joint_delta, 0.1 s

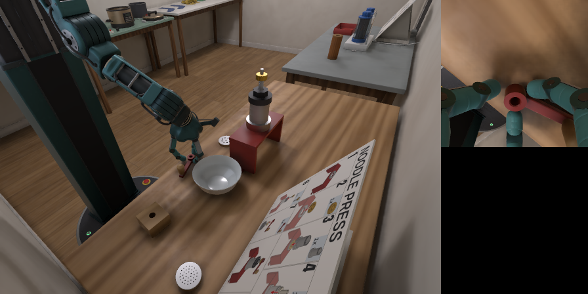R joints -3 17 48 40 -79 66, 421 87 19, 0 0 -100, 25 -97 0, 33, tips 0 -26 152, 21 12 152, -21 12 151. Torso joints 810. Base. Camera 828 -334 526, -43 64 -64, 85 53 -5

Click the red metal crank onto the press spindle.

R500503490501505495504t500499501i502502501m497501501 B500500500
